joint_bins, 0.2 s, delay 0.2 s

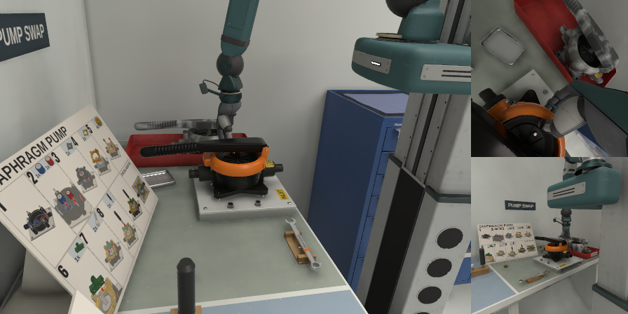R joints 20 58 110 14 53, 443 -104 119, -21 59 -78, 20 -75 -62, 18, tips 16 32 124, 21 65 125, 4 66 125. Torso joints 862. Base. Camera 455 801 478, -3 -92 -39, -100 2 4

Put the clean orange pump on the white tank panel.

128 128 129 127 128 8 128 128 128 128 128 128 128 128 128 128 128 128 128
